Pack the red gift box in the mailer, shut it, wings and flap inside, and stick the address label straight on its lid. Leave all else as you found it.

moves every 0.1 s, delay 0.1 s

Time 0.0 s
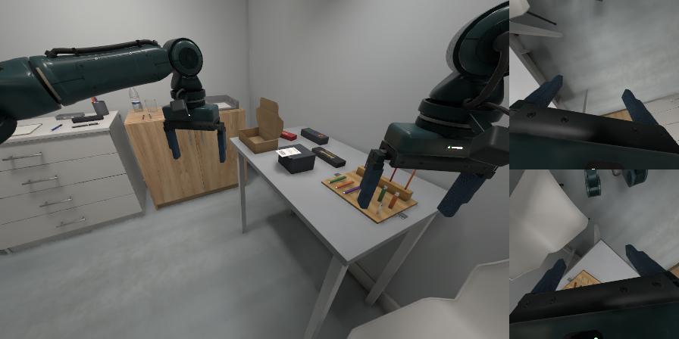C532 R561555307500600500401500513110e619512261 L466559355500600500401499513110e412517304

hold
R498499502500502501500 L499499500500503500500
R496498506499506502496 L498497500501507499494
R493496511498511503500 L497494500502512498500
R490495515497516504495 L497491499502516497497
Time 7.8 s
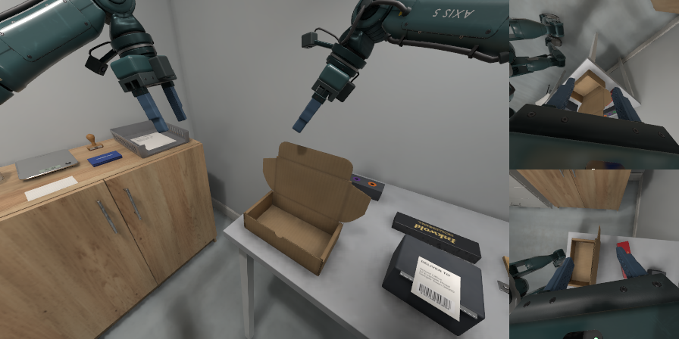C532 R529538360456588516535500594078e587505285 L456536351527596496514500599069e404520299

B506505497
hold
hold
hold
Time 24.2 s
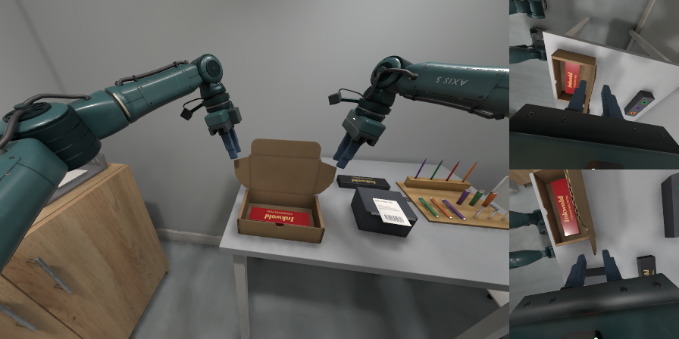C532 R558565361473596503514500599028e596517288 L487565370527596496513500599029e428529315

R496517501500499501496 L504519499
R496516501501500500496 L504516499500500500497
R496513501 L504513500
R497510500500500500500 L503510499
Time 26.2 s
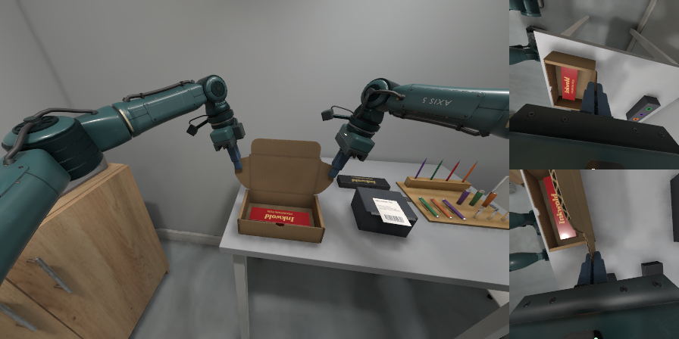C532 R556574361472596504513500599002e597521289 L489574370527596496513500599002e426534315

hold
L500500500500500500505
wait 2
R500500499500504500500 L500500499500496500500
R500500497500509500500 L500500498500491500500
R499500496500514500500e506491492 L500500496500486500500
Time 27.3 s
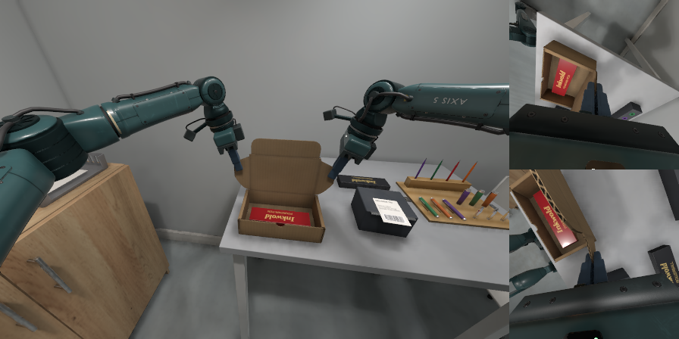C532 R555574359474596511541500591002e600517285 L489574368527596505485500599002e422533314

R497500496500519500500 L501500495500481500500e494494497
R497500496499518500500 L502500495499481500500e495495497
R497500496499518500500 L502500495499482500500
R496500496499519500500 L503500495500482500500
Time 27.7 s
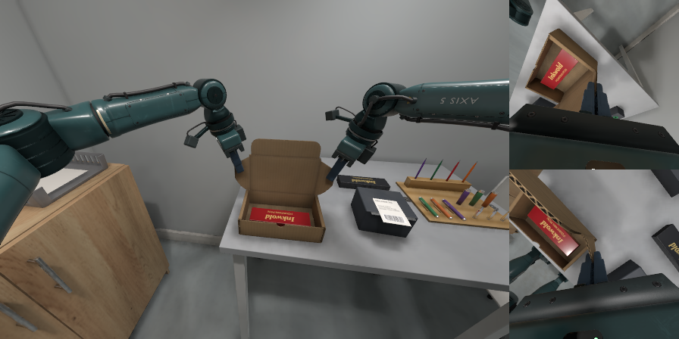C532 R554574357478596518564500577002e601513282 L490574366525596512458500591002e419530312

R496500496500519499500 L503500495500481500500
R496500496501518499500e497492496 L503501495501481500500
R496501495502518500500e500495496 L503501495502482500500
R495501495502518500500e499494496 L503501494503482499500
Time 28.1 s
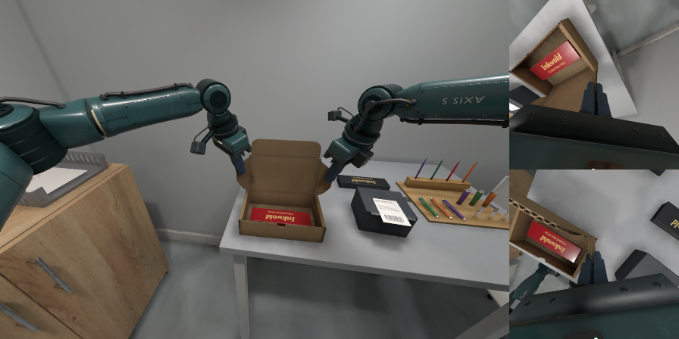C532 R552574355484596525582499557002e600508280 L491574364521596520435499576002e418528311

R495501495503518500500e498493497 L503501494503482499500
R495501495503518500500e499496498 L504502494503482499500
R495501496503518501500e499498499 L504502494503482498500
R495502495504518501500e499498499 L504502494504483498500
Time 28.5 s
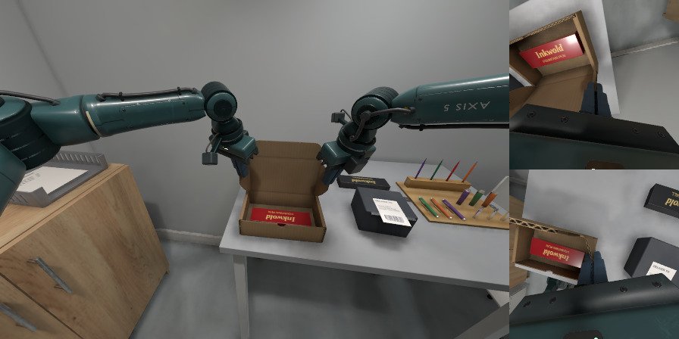C532 R550575353492594533594497533002e600506278 L492574361516594529417497556002e417526310

R495502495506517501500e497494498 L503503494505483497500
R495503494507517501500e497494497 L503504493507483496500
R495504494508516502500e498497499 L503505492508484496500
R495505493510515502500e500500500 L503506492509485496500
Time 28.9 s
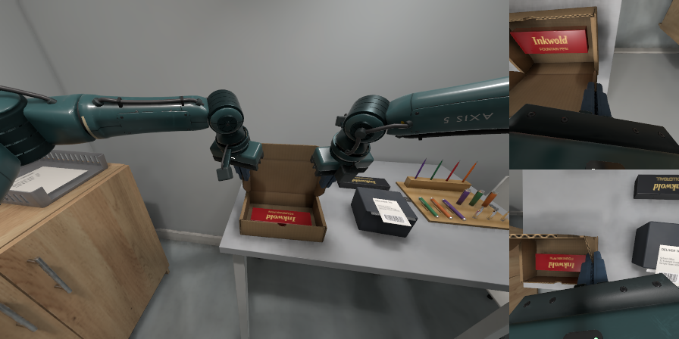C532 R548576351500590544600496508003e599504277 L494575358512590542406496534002e417524310

R495505493511514502500e500502501 L502507492510486495500
R495506493512513502500e498501502 L501508492511488495500
R496508492514511502500e499503503 L501509492513489495500
R498509492515508501500e502509506 L500511492514492495500
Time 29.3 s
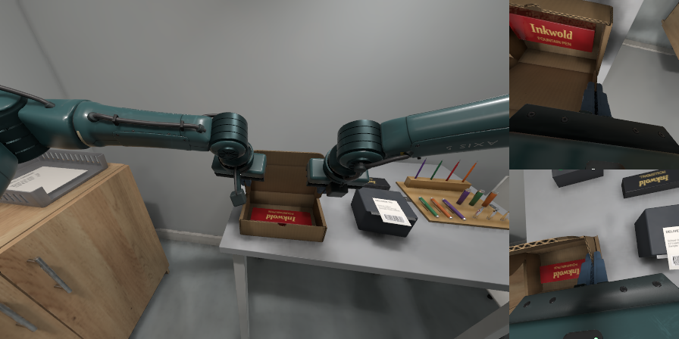C532 R546578348507581558599499489003e599504278 L495577355508581558401499516002e418523309

R499510492517504500500e502511507 L499513492516496495500
R499511493517502499500 L498514492516498496500
R499512493517501498500 L497515493517499497500e504511505
R500512494517501498500 L497515494517499497500e507513506
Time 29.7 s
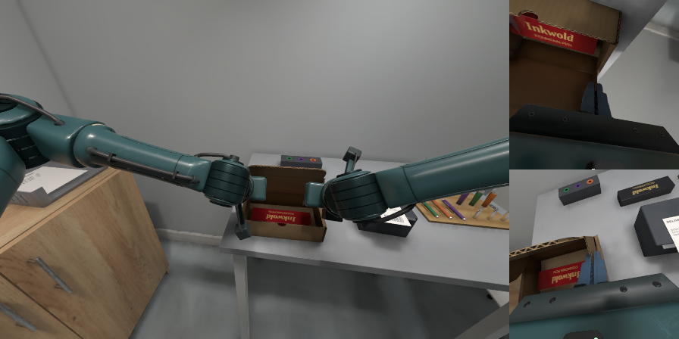C532 R545583344511563577599501484003e599507281 L495582351509563577401502511002e418525311

R500512494517501499500 L498515495516499497500e507516508
R499510496515501499500 L498513496513499497500e508516507
R499507497511500499515 L498510497509499498500
R500504499506500500500 L498507498504500499500
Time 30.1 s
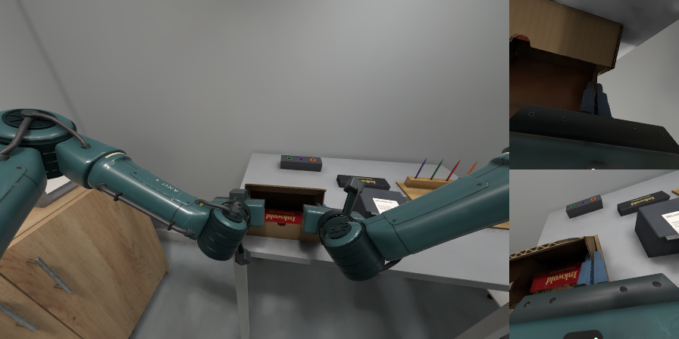C532 R544587342513543589599502484003e595515287 L495586348511542590401503511002e422531313

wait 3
R500500500
hold
hold
R499498494
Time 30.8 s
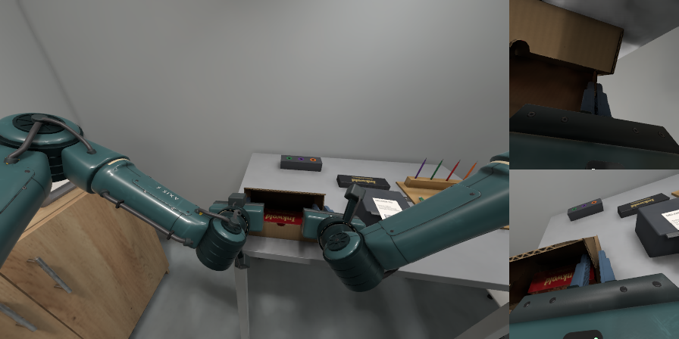C532 R545588342513540591599503484018e594517289 L495587348512540591401503511002e423532314

R499495486
R498492479e500492497
R499491476499499499500e500490495
R507493482496496496500
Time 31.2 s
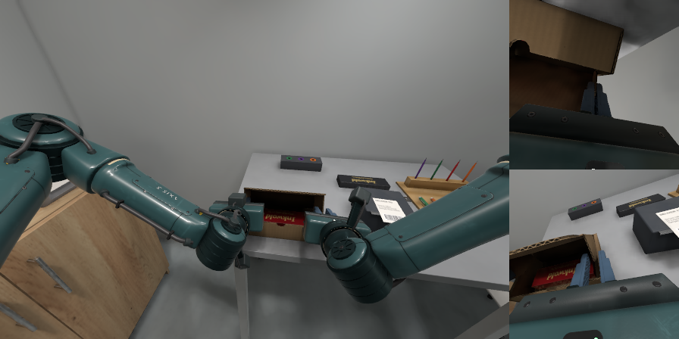C532 R544586336513540591599503484018e594515288 L495587348512540591401503511002e423533314

R518495490492493493500e528490475
R523495496490491491500e539493466
R522492498490490490504e538496463
R514481501490491490500e531495464
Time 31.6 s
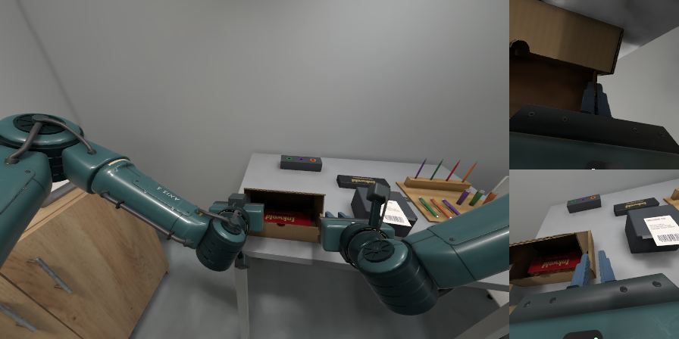C532 R550583331509548587600493494018e604511279 L495587348512540591401503511002e423533314

R506469504490491490507e524493466
R500459506491491491500e516491471
R496454507491491491506e505484477
R490456506491491491500e493477485
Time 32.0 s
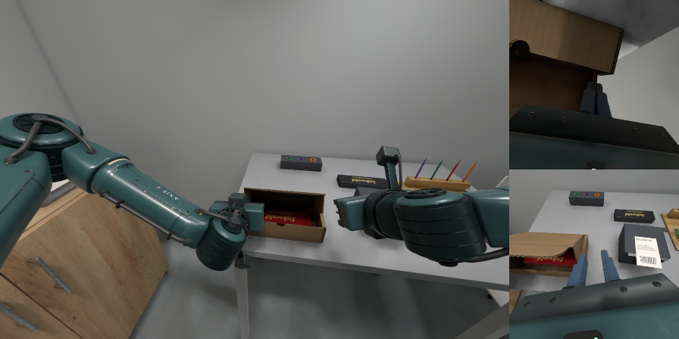C532 R554571332505559581597479509026e615508265 L495587348512540591401503511002e423533314

R484464505490491491511e485476493
R478476505489491491500e479479504
R473487504489490490516e474482512
R468497503489489490500e469485519
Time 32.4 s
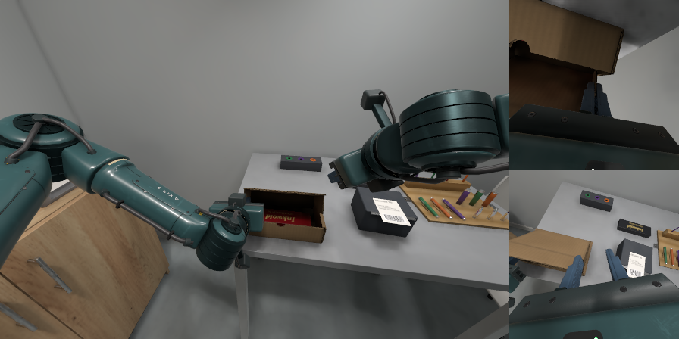C532 R547555335503569572592470525043e610499261 L495587348512540591401503511002e423533314

R465503503489489490519
R464506503489490490500
R465507503490490490512
R469505502491491492500
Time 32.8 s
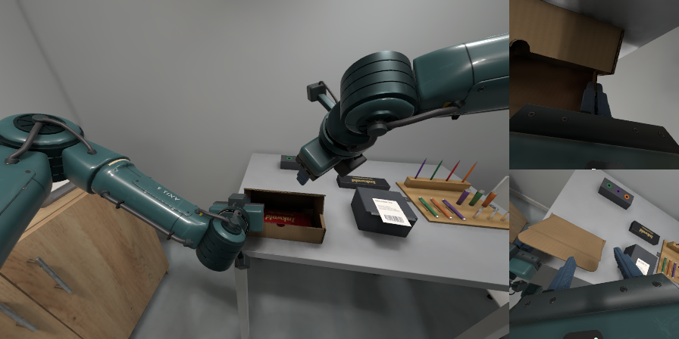C532 R533555336505580560581462544071e596494270 L495587348512540591401503511002e423533314

R477504502493494494500
R488502501496497497500
hold
hold
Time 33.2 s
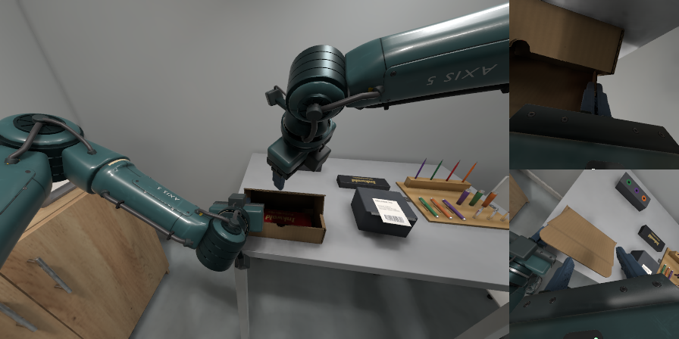C532 R523557336507585552573460556078e585494277 L495587348512540591401503512002e423533314

hold
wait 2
R501500501
hold
hold
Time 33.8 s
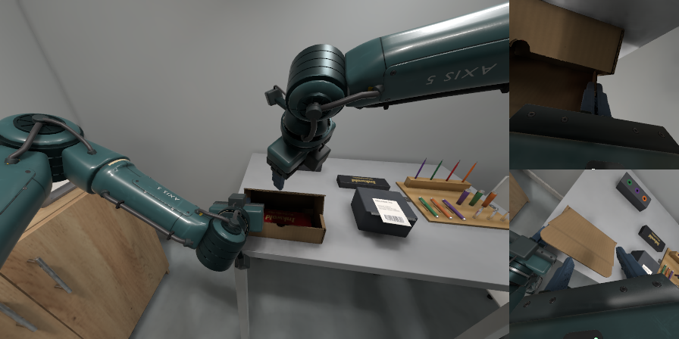C532 R523557337507585552573460556078e585494277 L495587348512540591401503511002e423533314

hold
R501506503
R501512505501500499500
R501516503
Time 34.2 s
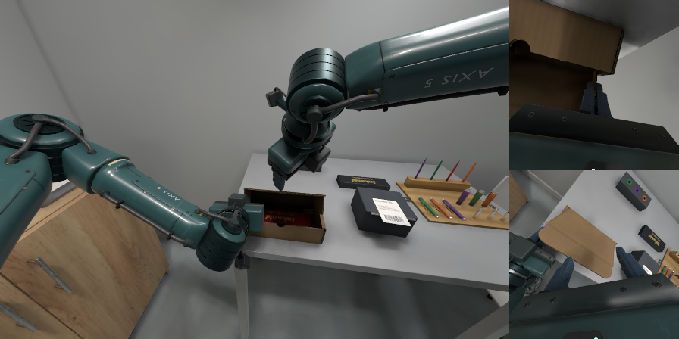C532 R523558337507585552573460556078e586494277 L495587348512540591401503512002e423533314

R500517499500500500500
R499517497
R499517497e497501502
R500519498 L500501500499500500500
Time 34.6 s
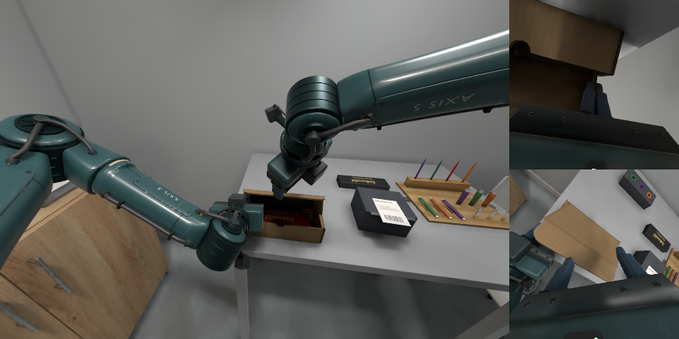C532 R523565337507585553572459556078e585496279 L495588348511540591401503511003e423533314

R500519500
R501517502
R500512503
R500502501
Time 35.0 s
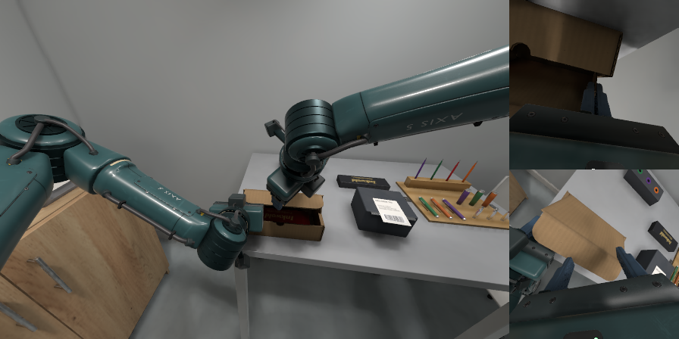C532 R523571336507585552572460556078e584497281 L494588349510540591401503510002e423533314

R500493500 L501499499500501500516
R500492500
hold
hold
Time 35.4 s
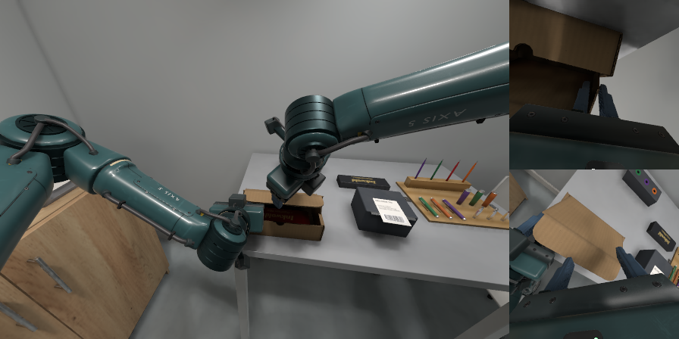C532 R523569336507585553572459556078e584497280 L495588348511540591401503511018e423533314

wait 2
L500500500
L500500499
L499498494
L497495487
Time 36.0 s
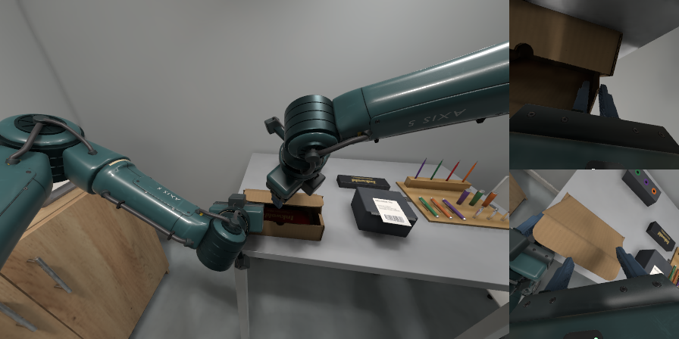C532 R523569336507585553572459556078e584497280 L495587348511540591401503511018e423533314

L496492480
L494491477499501501500e498493498
L488493486498505503500e483488491
L482496497496510506500
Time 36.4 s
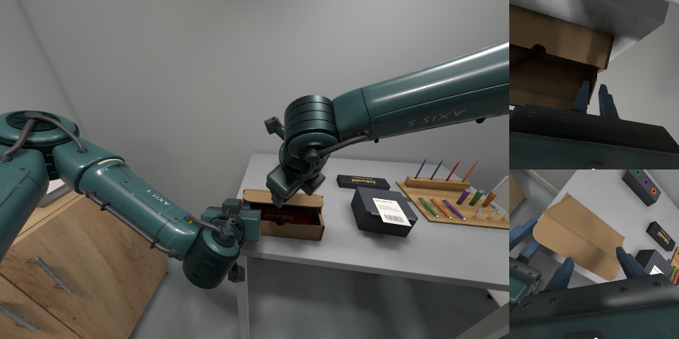C532 R523569336507585553572459556078e584497280 L493584339512541590401502513018e422532314

L479499505494513507500
L478499508494514508497
L480500510494515509500
L484499513494515508497
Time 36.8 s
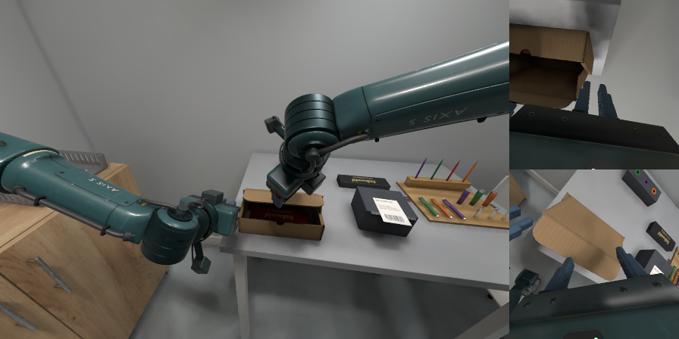C532 R523568336507585553572459556078e584497280 L484583341524550583405493531015e404526303

L488498517494515508500e471500474
L491498520494515508497e480502481
L494498522494515508500e488501488
L495498523494516509500e494498493
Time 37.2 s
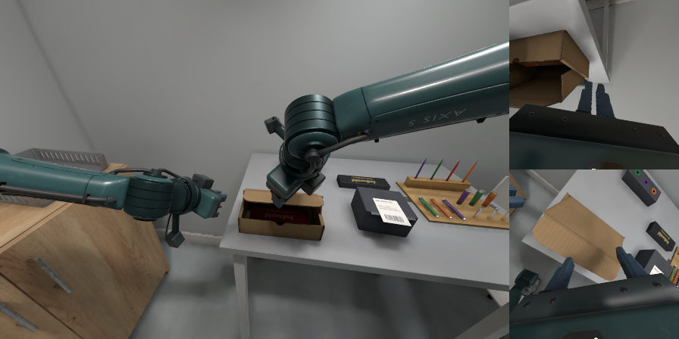C532 R523569336507585553572459556078e584497280 L479583349534561571416486552009e391526292

L497498523494516509500e501496499
L499498522494515508497e506495504
L502500521494515508500e512492509
L505502520494515509495
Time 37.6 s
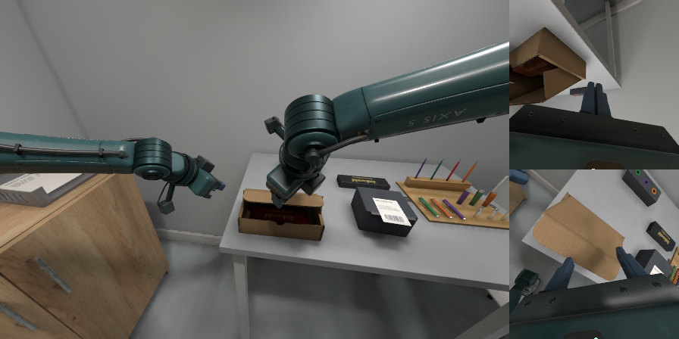C532 R523568336507585553572459556078e584497280 L477582359541572557432483571002e391525291

L508503518494515509500
L511504517494516508500
L514506516494516508500
L516507515494516508500
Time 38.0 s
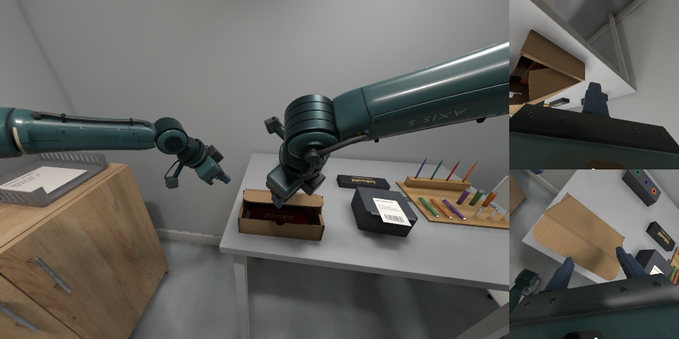C532 R523568336507585553572459556078e584497280 L481583367542581540452483586000e399522298

L519508514494515509500
L520508514494515508500
L521508513494515508500
L522509512495514508500e541507519
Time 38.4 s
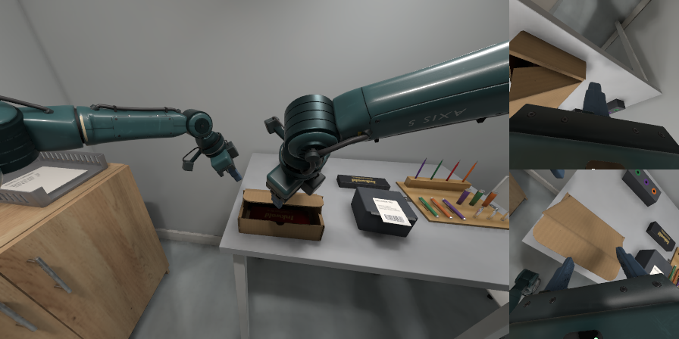C532 R523568336507585553572459556078e584497280 L489586373539589523474487596000e412526308

L524511511495514507500e544508517
L526512509495513507500
L528514505496511506500
L530516502496510506500
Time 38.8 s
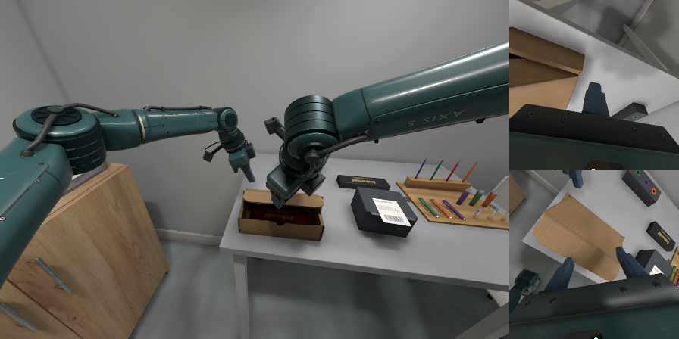C532 R523569336507585553572459556078e584497280 L499591377532594508495493600000e431530316

L533518499497509505500
L535519496497508504500
L530517495498506503500
L522513496499504503500
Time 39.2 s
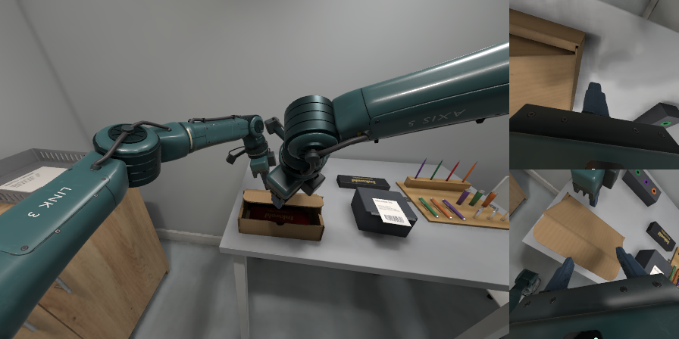C532 R523569336507585553572459556078e584497280 L514599377526597499508499600000e451538318

L511507499
L504502500500501500500
hold
hold
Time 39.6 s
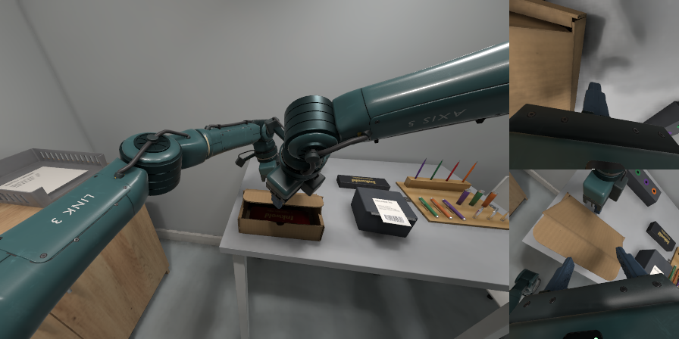C532 R523569336507585553572459556078e584497280 L518601376524597497512500599000e460541318

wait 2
L500500501
hold
L500500501
hold
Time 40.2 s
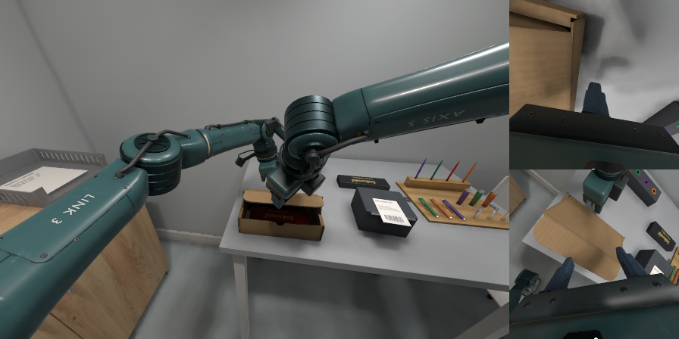C532 R523569336507585553572459556078e584497280 L518601376524597498512500599000e460541318

hold
hold
L499502496
L499504491e489494502
R499502502504499499500 L498505490500500501500e488494501
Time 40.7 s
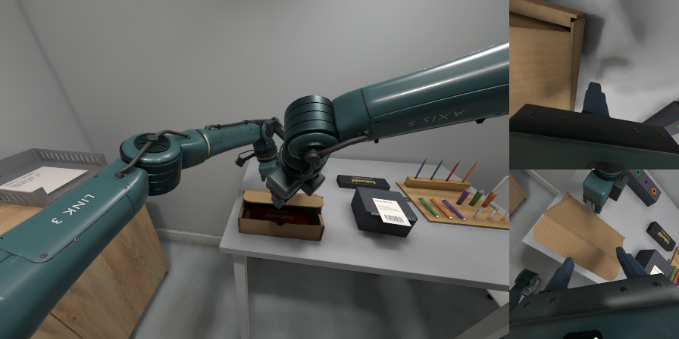C532 R523569336507585553572459556078e584497280 L518602376524597497512500599000e459541318

R499504504508498499500 L499505490e490496501
R499507503512499498500 L499503494e495496501
R500509502514500498500 Le499499501
R500510503512500498500 L500502497499500500500
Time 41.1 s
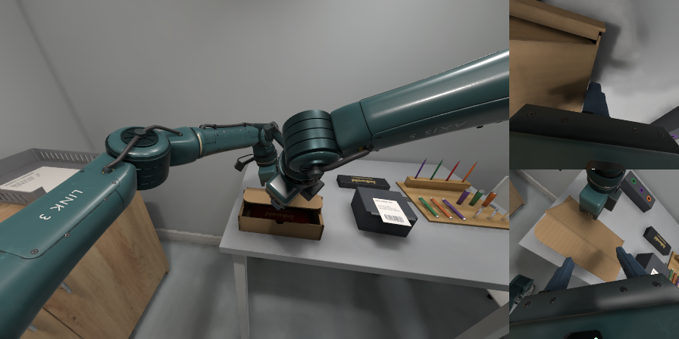C532 R523570336507579561571453553078e583496280 L517603372524597498511499599000e455539318

R500512505508500499500
R501512507
R501512508 L501501498
R501512509499501500500
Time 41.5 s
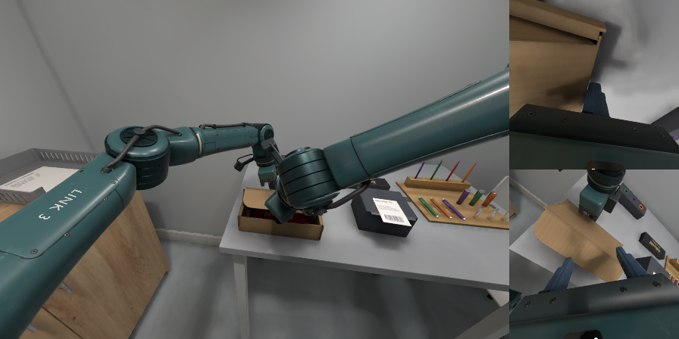C532 R523575337508571570570446547078e580496282 L517603372524597498511500599000e455539318

R501511509497501500500
R501511509493501501500e500506505
R501511509490500501500e502507505
R501510508487500502500e504509506
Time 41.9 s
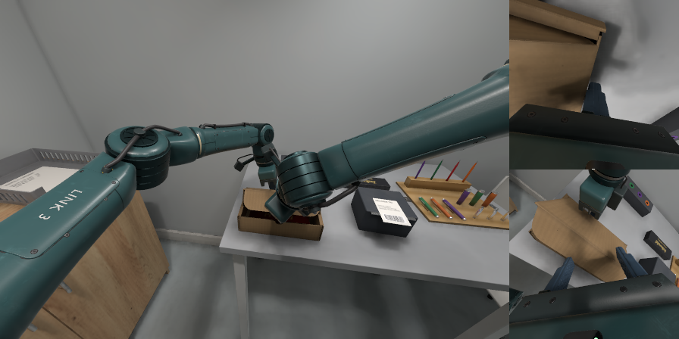C532 R523579340508575565570449550078e580499284 L517603372524597497511500599000e455539318

R501510507484501502500
R501509506484500502500
R501510505485500502500
R501510505488501501500
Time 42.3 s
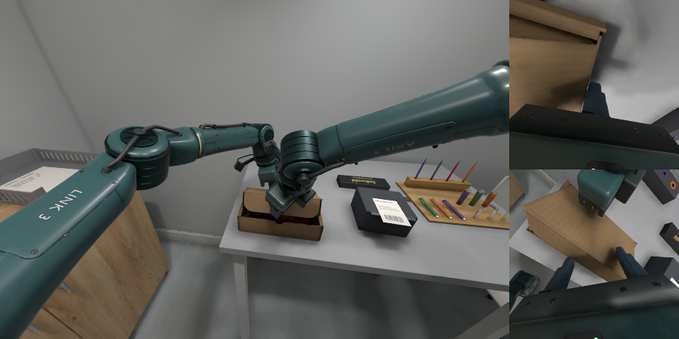C532 R523583342505588548571463560078e582504287 L517603372524597497511500599000e455539318

R501510505491501501500
R501510503495500501500
R500510501497501501500
R500508499497501501500
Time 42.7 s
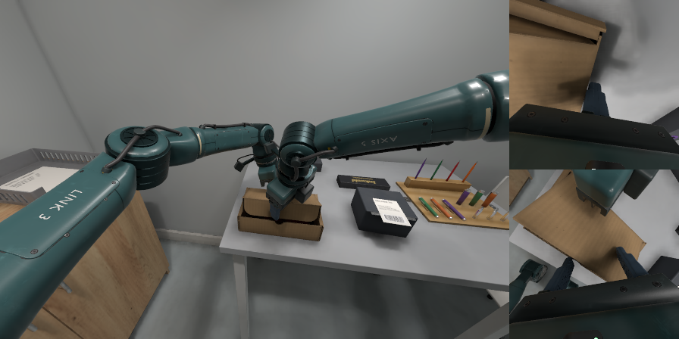C532 R523587343504594535571473565079e582509290 L517603372524597497511500599000e455539318

R500507498496501501500
hold
hold
hold
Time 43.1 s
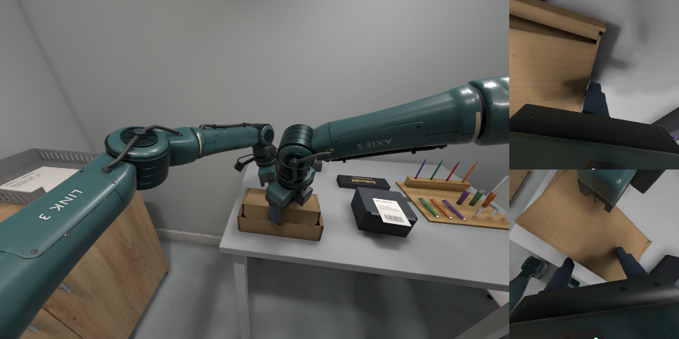C532 R523589342504595532571475565078e582510291 L517603372524597497511500599000e455539318

R500503500495501502500 L491496504
R500503499490501502500 L481490509500500499500
R501504499486501502500 L471478512500498495500
R500506498483500503500 L466470509499498491500
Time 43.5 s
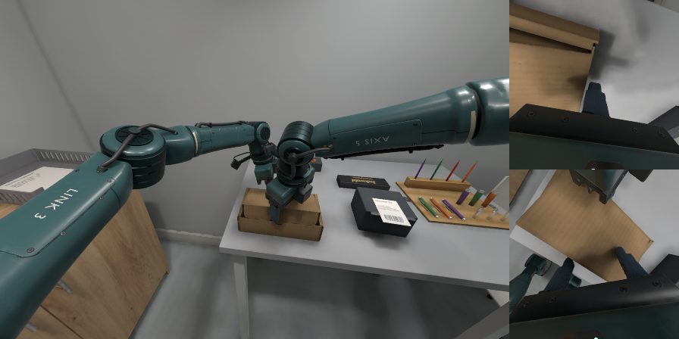C532 R523588342504596526572479566078e582511292 L513601374524597497511500599000e452538319

R500508498481500503500 L463466507499497489500e454487496
R500508498481500503500 L462468505499497488500e454488493
R500510498485500503500 L460472503499497487500
R499510499491500503500 L458476501499497486500
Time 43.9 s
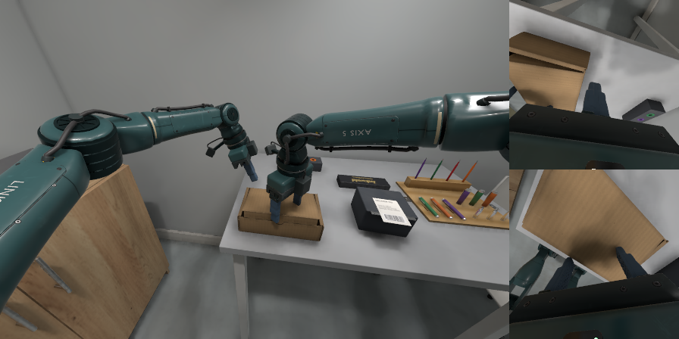C532 R523590342501600501573498569078e579518296 L498588376539592498507499600000e433533317

R500508499495500502500 L455482499499496486500
R500506500 L455487498498496486500
L461491498498497488500e465507484
L471494498499498491500
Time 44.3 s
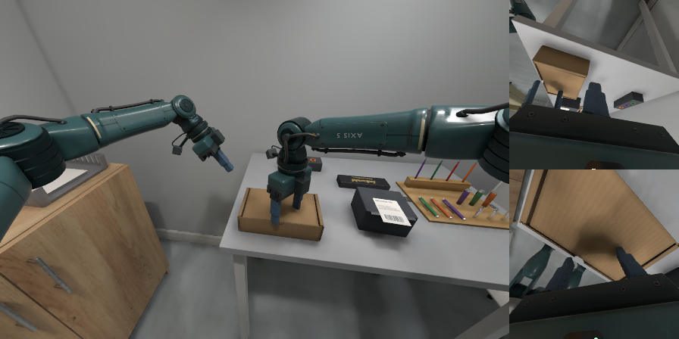C532 R523593341499600493573505568078e579522297 L479579376557582500501500600000e412535310

L485497499500499495500
L495500500
hold
hold
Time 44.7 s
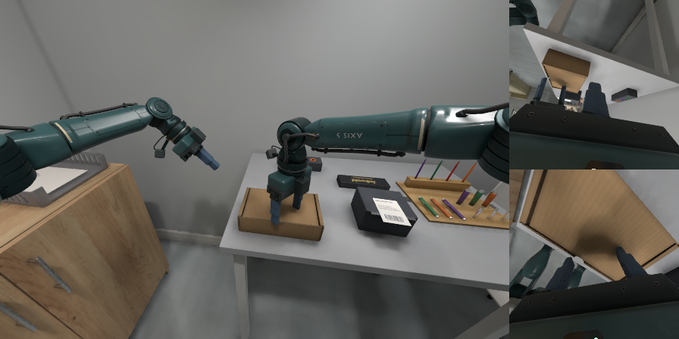C532 R523593341499600493573505568078e579522297 L471578375564577501499500600000e405537307

hold
hold
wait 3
R500498500502497499500
R501491501505495497500
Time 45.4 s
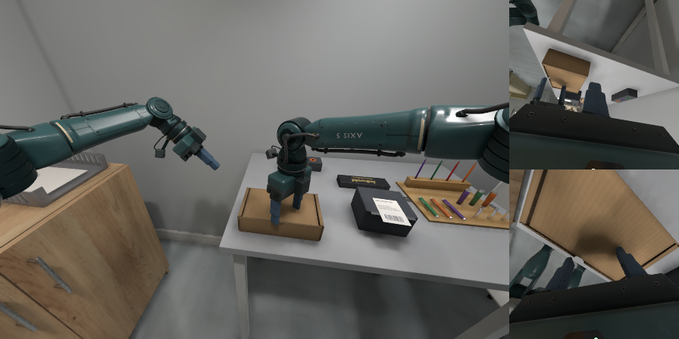C532 R523593341500600493573505569078e578522297 L471578375564577500499500600000e405537307

R502482503510493496500
R504478504513491495497 L500500500
R511479504514490494500e507475486
R519484504515490494493
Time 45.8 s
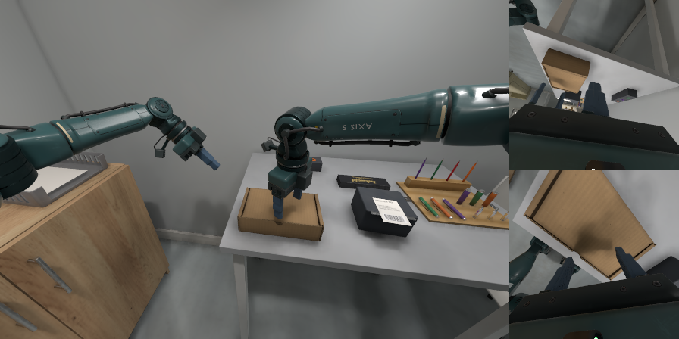C532 R525585343506599510564489576075e579516294 L471578375564577500499500600000e405537307

R528490504515490494500
R535495505515490493494
R539497505515490493500
R539497504514491494494
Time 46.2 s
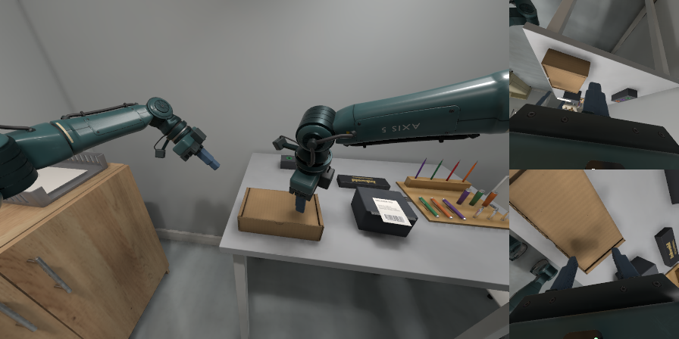C532 R537581344513594533549465580063e588508287 L471578375564577500499500600000e405537307

R539496504514491494500
R539496504515490493494
R539497504515490493500e535508477
R539496504515491493494e539516476
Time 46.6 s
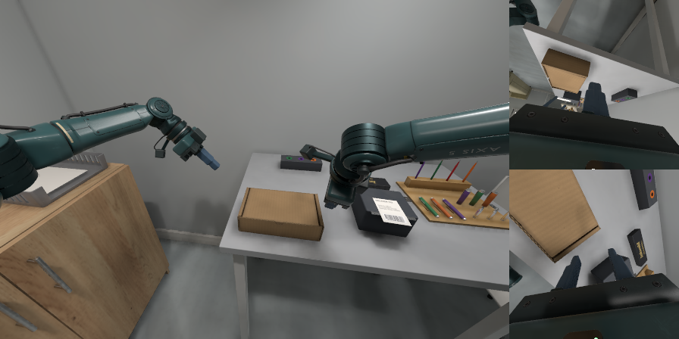C532 R554580346514583554534444576051e601506278 L471578375564577500499500600000e405537307

R539496504514491494500e540525475
R539495504514490494494e542534471
R539495504515490493500e540538467
R537495503515491493497e534535465
